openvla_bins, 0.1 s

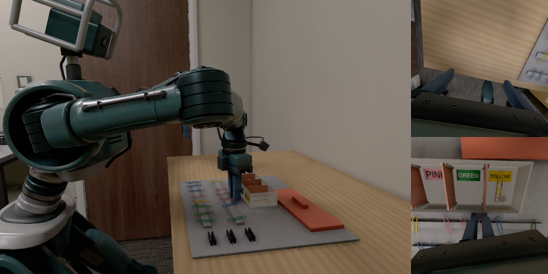R 82 160 764, 3 99 16, 39 13 -91, 10. L -81 -17 1094, 2 99 16, 16 16 -98, 110. Base. Camera 305, -2 -99 -16

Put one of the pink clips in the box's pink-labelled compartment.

128 119 127 128 131 129 19 128 128 128 128 128 128 255 128 128 128
